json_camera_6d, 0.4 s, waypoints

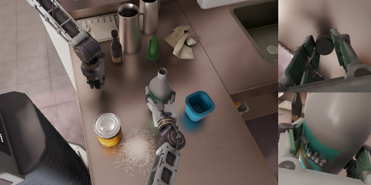R 78 -5 903, -13 -75 64, 99 -11 7, 76. L -190 -44 1026, 0 50 87, 99 13 -7, 34. Camera 930, 0 -50 -86
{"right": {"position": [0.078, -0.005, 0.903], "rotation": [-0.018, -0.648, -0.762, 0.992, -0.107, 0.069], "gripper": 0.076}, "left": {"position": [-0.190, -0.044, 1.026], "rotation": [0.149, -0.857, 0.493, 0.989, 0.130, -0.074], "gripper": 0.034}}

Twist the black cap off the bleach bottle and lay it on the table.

{"right": {"position": [0.096, 0.009, 0.894], "rotation": [-0.003, -0.649, -0.761, 0.999, -0.036, 0.027], "gripper": 0.067}, "left": {"position": [-0.191, -0.030, 1.052], "rotation": [0.175, -0.853, 0.491, 0.985, 0.153, -0.086], "gripper": 0.000}}
